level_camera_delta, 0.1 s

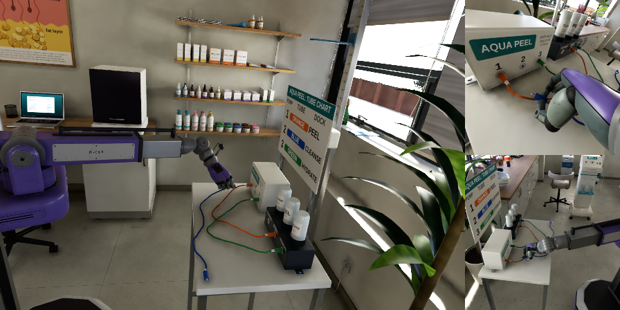R 41 604 1121, 32 92 24, 58 0 -81, 0, tips 18 37 104, 19 58 103, 7 33 70, -7 29 63, -17 31 56. Base. Camera 1523, 3 37 93, 100 -9 0

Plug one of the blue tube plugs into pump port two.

R519502491499519501501t502515487i503486491m500500500r500500499l501500501
